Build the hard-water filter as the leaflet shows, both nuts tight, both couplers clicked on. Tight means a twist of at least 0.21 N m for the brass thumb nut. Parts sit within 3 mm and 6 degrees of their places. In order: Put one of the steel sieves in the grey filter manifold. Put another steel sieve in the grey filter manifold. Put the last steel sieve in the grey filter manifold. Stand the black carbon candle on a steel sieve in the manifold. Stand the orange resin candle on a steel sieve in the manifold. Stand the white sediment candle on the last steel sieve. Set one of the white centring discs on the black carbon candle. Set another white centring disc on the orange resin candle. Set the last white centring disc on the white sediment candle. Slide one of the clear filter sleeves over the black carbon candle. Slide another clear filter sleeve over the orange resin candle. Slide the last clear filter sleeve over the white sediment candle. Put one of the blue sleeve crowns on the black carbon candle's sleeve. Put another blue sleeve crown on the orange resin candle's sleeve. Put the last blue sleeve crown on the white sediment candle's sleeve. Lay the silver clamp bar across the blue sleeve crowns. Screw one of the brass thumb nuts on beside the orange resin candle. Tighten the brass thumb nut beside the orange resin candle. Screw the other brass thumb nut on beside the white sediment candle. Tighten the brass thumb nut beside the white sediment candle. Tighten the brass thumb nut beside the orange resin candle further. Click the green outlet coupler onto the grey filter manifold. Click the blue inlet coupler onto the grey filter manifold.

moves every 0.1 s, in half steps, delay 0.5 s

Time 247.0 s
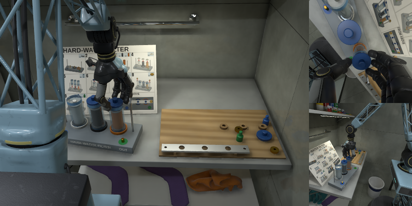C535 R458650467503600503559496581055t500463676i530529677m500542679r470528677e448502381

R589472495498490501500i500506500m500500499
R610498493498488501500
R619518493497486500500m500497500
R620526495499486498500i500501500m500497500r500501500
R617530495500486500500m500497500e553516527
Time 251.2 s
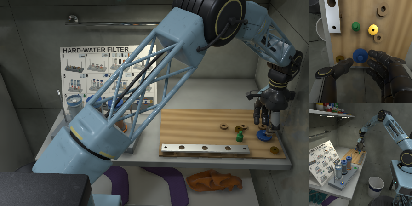C535 R601677460500600501505499600037t500469676i530528678m500529678r470528678e526547396

R500508500t500502500i500499500r500499500
R500514500t500505499i500497500m500497500r500497500
R500520500t500499500i500501500m500499500r500501500
R500524500t500499501i500500501r500500501
R500518500m500501500
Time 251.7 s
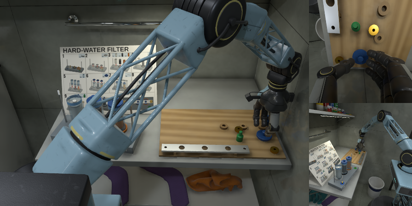C535 R601678460500600501505499600030t500472675i530526678m500526678r470526678e526547396

hold
hold
Rm500502501
Rt500502500i500497499m500501501r500497499
Rt500505500i500494500m500497501r500494500
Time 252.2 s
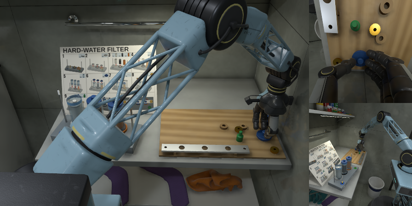C535 R601682460500600501505499600025t500475675i530525678m500523678r470525678e527550397

Rt500502500m500493501
Rt500501500i500495500m500496501r500495500
Rt500500499i500494499m500495500r500494499
Rm500495500
R499504498497500500500t500506498i500499499m500499499r500499499
Rt500510497i500498499m500498499r500499499
R500500500t500513496i500497499m500497499r500498499
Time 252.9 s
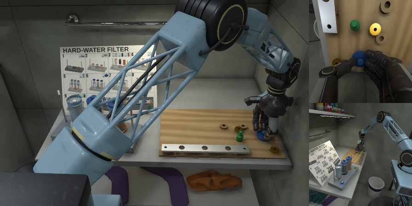C535 R601683460500600501505499600024t500474677i530520678m500522678r470520679e527550397

R500482500
R493460501500500500500
R464438504t500506499m500495499r500498500
R431432507i500498500m500493498
R404438512t500505499m500492498r500498500
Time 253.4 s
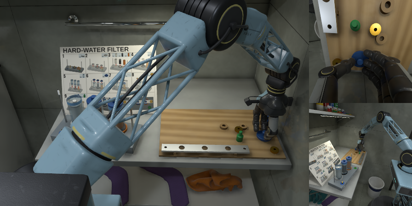C535 R601683460500600500505500600021t500474676i530517678m500518677r470516677e527550398

R391448509t500506498i500498499m500491497
R384456510i500498499r500498499
R382458511m500491497
R382460511
R384460513501500502500
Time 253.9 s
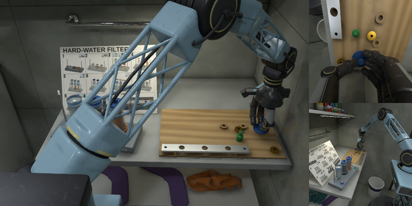C535 R594672461500600501505499600015t500481675i530513677m500520678r470513677e521541396

R382460511
R382458511
R382460511
R384460513
R384460513
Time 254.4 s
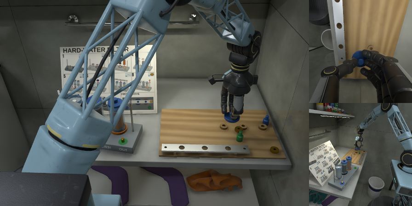C535 R564660464501600501505499600015t500481675i530511676m500519678r470511676e502524393

R382460511
R384460510
R384460510
R384460513501500502500
R384460513
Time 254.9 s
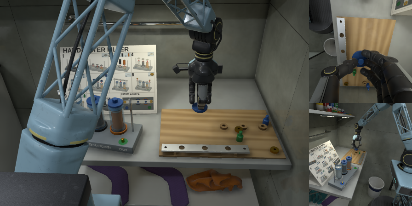C535 R534650467501600502505498600015t500481675i530511676m500519678r470511676e484512387

R382460511
R382462511
R381472512
R380486511
R378498512
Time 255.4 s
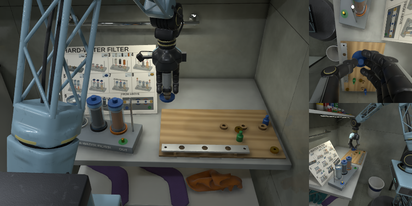C535 R503640469501600502505498600015t500481675i530511676m500519678r470511676e468504380

R378504512501500502500
R376506513e478500508
R377508510
R380508511
R381510509
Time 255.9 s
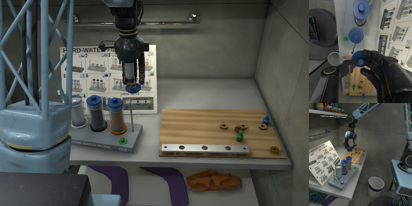C535 R472632472501600502505498600015t500481675i530511676m500519678r470511676e456500375

R392514511
R407520509
R428526507m500490496
R448530503
R471528503
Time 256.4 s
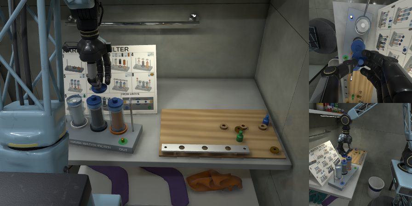C535 R441634475501600503505497600015t500481675i530511676m500519678r470511676e449501377

R486522501501500502500
R496512501
hold
hold
hold
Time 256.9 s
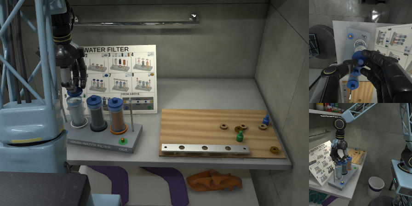C535 R419639477501600503505497600015t500481675i530511676m500519678r470511676e443503384

hold
R502506499
R503510497
R502514499
R500512500
R500514500
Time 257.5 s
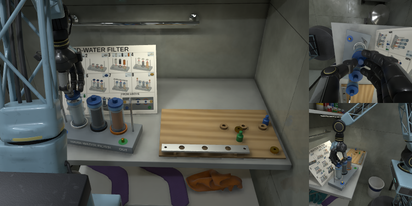C535 R417642477500600503505497600015t500481675i530511676m500519678r470511676e442504386

R500512500
hold
R500502500500500497500
hold
R500502500500500500500
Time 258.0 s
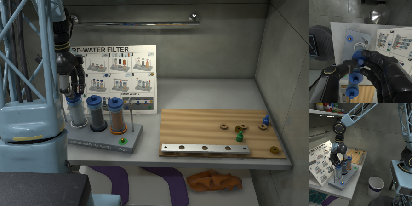C535 R417645477500600503505497600015t500481675i530511676m500519678r470511676e442505387

hold
hold
hold
R500504500t500504499m500492498
Rt500501500m500497499
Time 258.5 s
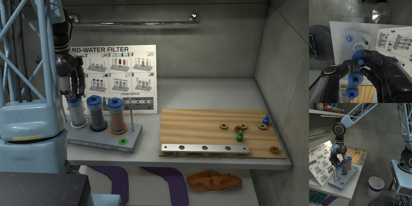C535 R417646477501600503505497600015t500481675i530511676m500519678r470511676e442505388

Rt500499500m500501500
R501502502i500501500r500501500
Rt500499500i500502500m500501500r500502500
R501496502t500498500
R500478500t500496500i500504500m500503500r500504500
R507458499t500491501i500510501m500507500r500510501
R540454488t500489501i500515502m500509500r500515502
R578466478t500487501i500517502m500511500r500517502
R607482469i500513501r500513501
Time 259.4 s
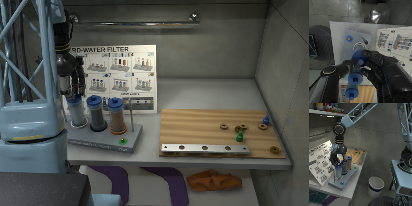C535 R417646477500600503505497600017t500480675i530511676m500521678r470511676e442505388

R616492467497500500500
R620498467r500504500
R620498467t500499500
R619498465i500501500
R619498465
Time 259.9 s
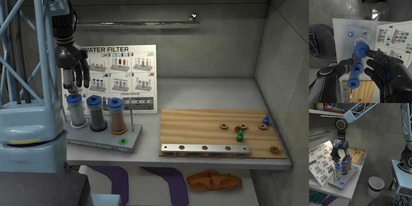C535 R425638475500600503505497600037t500469676i530526678m500530678r470526678e445502381

R620498467
R620502467497500500500
R617510466
R614522469
R607542469499500498500
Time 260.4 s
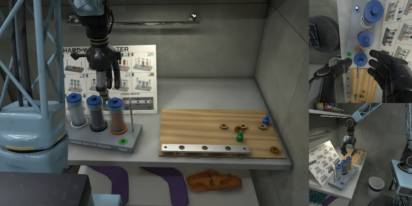C535 R455637466500600503505497600047t500464676i530534678m500534678r470534678e452499372

R598562471
R597572473
R597572473
R597572473e565530535
R597572473499500498500
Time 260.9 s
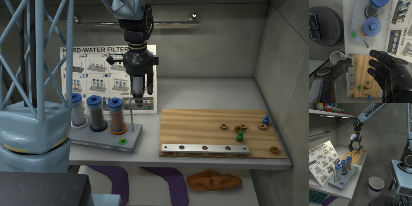C535 R486639458500600502505498600047t500464676i530534678m500534678r470534678e459499370

R597572473
R595572474
R589568473
R581560475
R560546482
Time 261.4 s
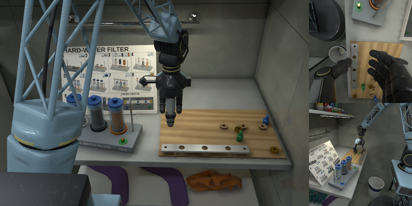C535 R511657451499600501505499600047t500464676i530534678m500534678r470534678e473505379

R540530488
R520512496
R506504498
hold
hold
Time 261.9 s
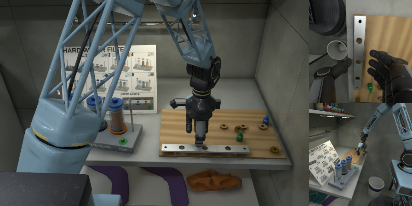C535 R535674444499600500505500600047t500464676i530534678m500534678r470534678e492515387

hold
R499518498
R497536500
R497542500
R500532500
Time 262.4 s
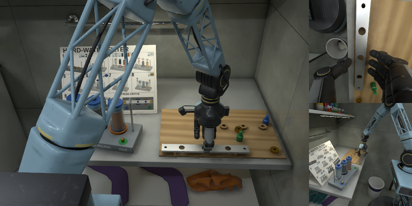C535 R541679442500600500505500600047t500464676i530534678m500534678r470534678e496518388

R500516500
R500506500
hold
hold
Rt500504500i500497500m500496500r500497500
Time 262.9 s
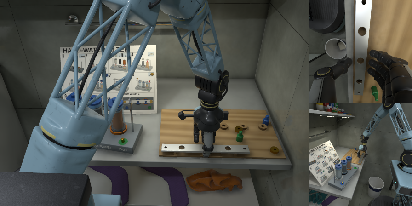C535 R540684442500600500505500600047t500464676i530534678m500534678r470534678e498521391

Rt500507500i500493500m500493500r500493500
Rt500510500i500490500m500490500r500490500
Rt500511500i500489500m500489500r500489500
Rt500506498i500497499m500497499r500497499
Rt500514495i500495498m500495498r500494498
Rt500523490i500490496m500490496r500490496
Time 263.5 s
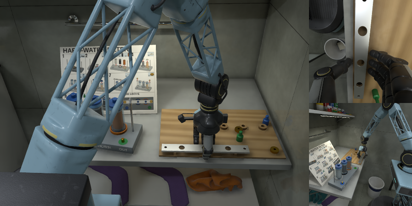C535 R540686442500600501505499600046t500464676i530534678m500534678r470534678e499522391

Rt500523490i500488496m500488496r500488496
R500490500t500524491i500486496m500486496r500486496
R500470500t500523491
R490440503
R469414510
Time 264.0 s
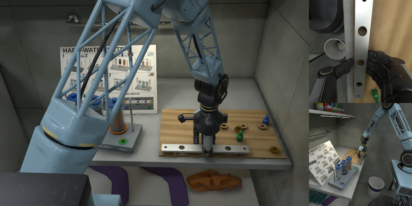C535 R540686442500600501505499600031t500472676i530527678m500527678r470527678e499522391

R447402515499502498500
R434400520
R427402521498504501500
R427404521500504503500
R427404521501504502500
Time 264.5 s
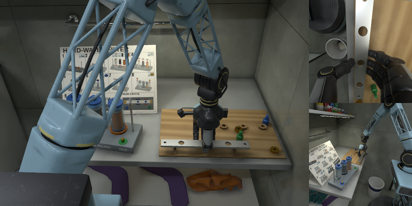C535 R539678443500600501505499600030t500473675i530527678m500527678r470527678e496518389

R425406522500504500500
R417418524498504501500
R403442530498506501500
R393464533501506502500
R386478534501506502500
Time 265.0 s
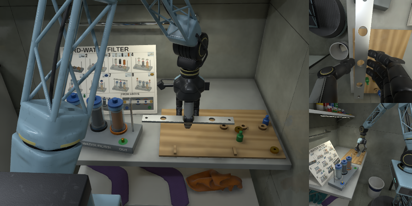C535 R522653448501600501508499600030t500473675i530527678m500527678r470527678e478506378

R383484534
R383492534498506501500
R384496535500506500500
R384500535501506502500
R386502534501506502500
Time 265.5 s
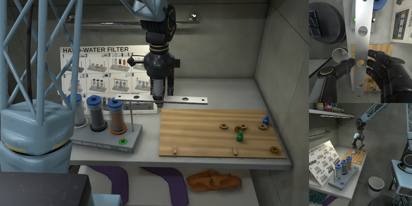C535 R498637455501600501512498599030t500473675i530527678m500527678r470527678e463499369

R387502533501506502500
R393502531501504502500
R403502527501504502500
R421502523501504502500
R436504519
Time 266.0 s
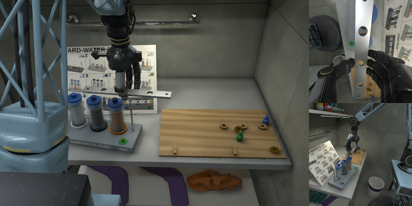C535 R467636464501600501518499598030t500473675i530527678m500527678r470527678e455498370

R455508514
R475514507
R490514503501502502500
R497508500
hold
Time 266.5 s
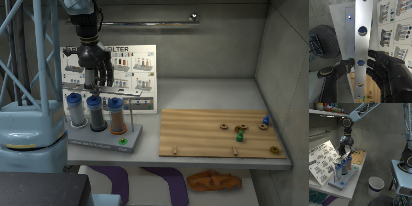C535 R442637471501600502522498598030t500473675i530527678m500527678r470527678e449500376

Rt500522492
hold
R500498500
hold
hold
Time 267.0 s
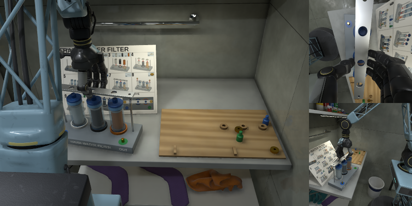C535 R437640472500600502523498597030t500473675i530527678m500527678r470527678e447501379

R500504500
R501510502502500499500
R501512502
R500512500
R500516500
R500520500
R500518500
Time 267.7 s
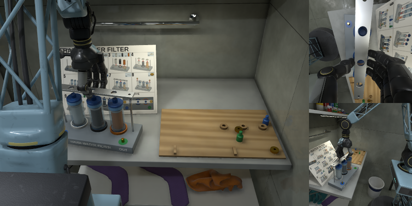C535 R437640472500600502523498597030t500473675i530526678m500526678r470526678e447501379

R500514500
hold
hold
hold
R499504498t500517494i500490497m500490497r500489497
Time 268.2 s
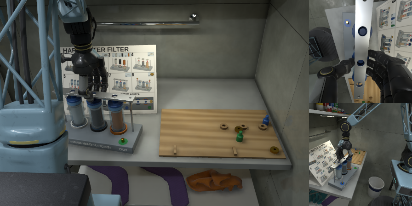C535 R437645473501600503523497597030t500473675i530526678m500526678r470526678e447502382

Rt500506498i500497499m500497499r500496499e507502505
R500504500t500499500i500501500m500501500r500501500
hold
R500502500i500501500r500501500
R500498500t500500499i500501500m500502501r500501500
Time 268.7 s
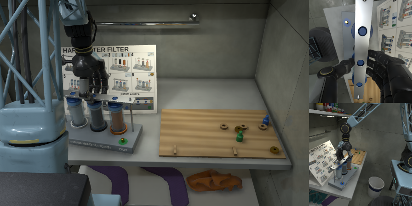C535 R437647473501600503523497597030t500473675i530526678m500526678r470526678e447503383

R500482500t500498500i500503500m500504501r500503500
R500464500t500493500i500506500m500508501r500506500
R500456500m500506500
R500462500
R500478500
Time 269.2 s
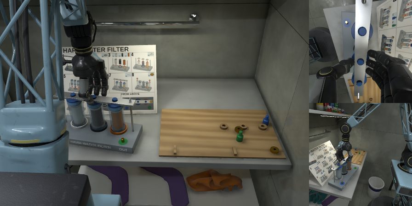C535 R437647473501600503523497597033t500471675i530528678m500527677r470528678e448503383

hold
R500498500
hold
hold
hold
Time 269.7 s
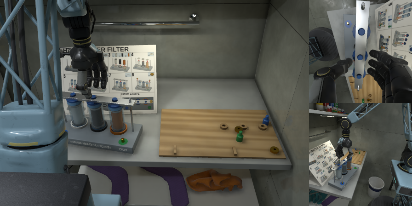C535 R437639473501600503523497597046t500465675i530534678m500534678r470533678e448501379

Rt500497502i500505501m500503501r500505501
Rt500485505i500523504m500516504r500521503
Rt500463505i500556499m500536504r500552501
Rt500450500i500571487m500543501r500579482
Rt500456496i500556482m500540496r500566477
Rt500474494i500532484
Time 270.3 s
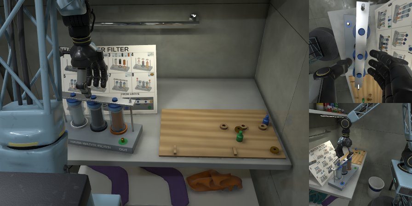C535 R437638473501600503523497597047t500464675i530534678m500534678r470534678e448501378

Rt500489496i500516489r500514489
Ri500511492r500506495
Ri500509493
R513500500499498498500t500502500m500497500
R530498499499494498500t500506500m500494500
